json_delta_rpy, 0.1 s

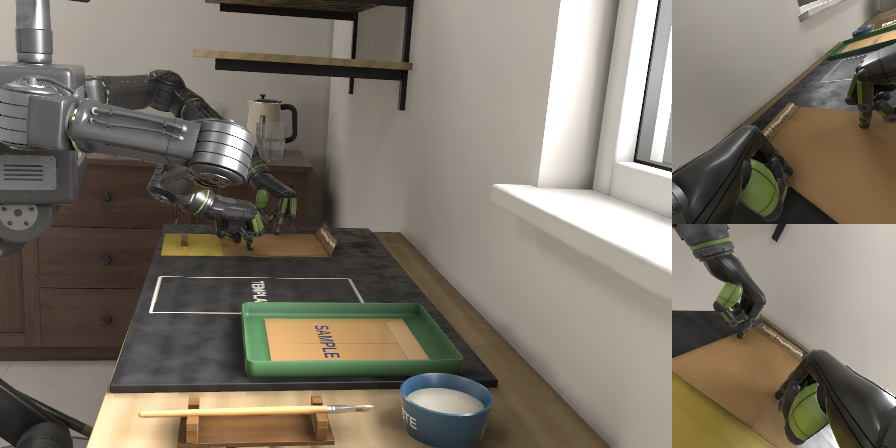R 426 -19 26, 37 12 -92, 92 6 38, 0, tips 21 44 80, 17 48 124, 6 43 74, -10 40 67, -22 39 60. L 507 109 29, 1 -29 -96, -78 59 -19, 0, tips 21 -44 80, 17 -47 124, 6 -44 74, -10 -40 66, -22 -39 60. Base. Camera 216 -1454 413, 26 94 -22, 97 -25 6

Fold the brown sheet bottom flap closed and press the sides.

{"right": {"position": {"x": 2.0, "y": 0.1, "z": 11.1}, "rotation": {"roll": 0.0, "pitch": 0.1, "yaw": 0.2}, "index": {"index_x": 0.0, "index_y": 1.0, "index_z": -0.1}}, "left": {"position": {"x": 0.9, "y": 0.0, "z": -0.6}}}
